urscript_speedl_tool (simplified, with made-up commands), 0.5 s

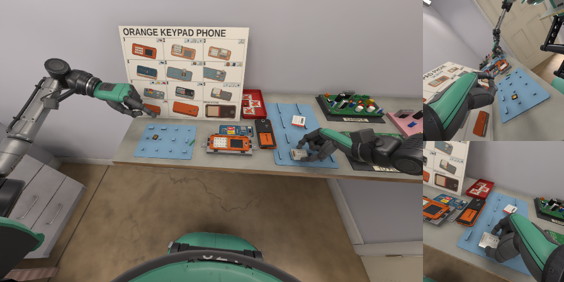R 284 410 258, -43 90 3, 8 0 100, 18, tips 15 23 124, 16 71 125, 7 43 74, -10 41 66, -22 39 60. L -242 358 370, 41 91 -2, -91 41 9, 0, tips 33 -78 95, 29 -110 122, 6 -40 64, -9 -38 59, -22 -38 55. Base. Head 5 46. Camera 431, -1 80 60, 100 1 0

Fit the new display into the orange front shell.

right: speedl(in_tool([-0.001, 0.000, 0.003, 0.00, 0.00, 0.00]), a=5)
right: rq_move(229)
right: set_thumb([0.001, 0.007, 0.000])
right: set_index([0.000, -0.007, 0.000])
right: set_middle([0.000, 0.000, 0.000])
right: set_ring([0.000, 0.000, 0.000])
right: set_little([0.000, 0.000, 0.000])
left: speedl(in_tool([0.000, 0.000, 0.000, 0.00, 0.00, 0.00]), a=5)
left: rq_move(255)
left: set_thumb([0.000, 0.000, 0.000])
left: set_index([0.000, 0.000, 0.000])
left: set_middle([0.000, 0.000, 0.000])
left: set_ring([0.000, 0.000, 0.000])
left: set_little([0.000, 0.000, 0.000])
set_base([0.000, 0.000, 0.000])
set_head([0.00, 0.00])
